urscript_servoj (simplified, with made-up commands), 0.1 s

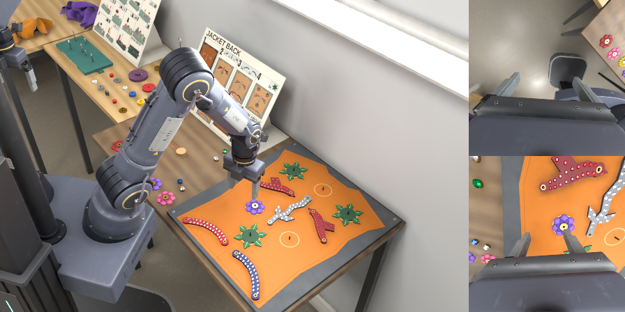R joints 37 14 -7 119 -22 36 -10, 288 -441 68, 0 0 -100, -29 -96 0, 68. L joints -22 -4 -24 110 -23 74 5, 339 300 259, 0 0 -100, 0 -100 0, 110. Torso joints 502. Base. Camera -645 -694 1086, 71 21 -68, 29 -96 0
right: servoj([0.6431, 0.2395, -0.1201, 2.0722, -0.3910, 0.6245, -0.1658])
right: rq_move(97)
left: servoj([-0.3847, -0.0661, -0.4103, 1.9152, -0.3929, 1.3002, 0.0842])
left: rq_move(0)
set_torso([0.502])
set_base([0.000, 0.000, 0.0000])

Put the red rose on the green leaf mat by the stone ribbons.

right: servoj([0.4993, 0.2263, -0.1089, 2.1506, -0.4637, 0.6174, 0.0529])
set_base([0.000, 0.000, 0.0001])
